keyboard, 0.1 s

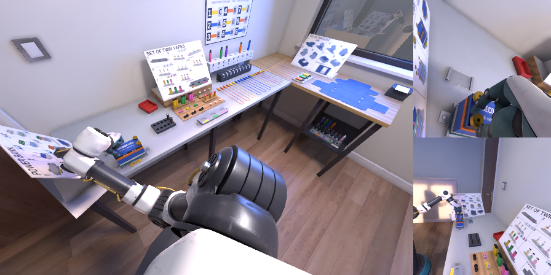R -382 544 390, 1 100 4, -41 -3 91, 1, tips 5 35 126, 26 58 126, 7 45 68, -10 42 62, -21 41 56. Base. Head -69 47. Camera 647, 2 74 67, 100 -3 0

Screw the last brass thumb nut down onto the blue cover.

> x1 thumb 1 0 -1
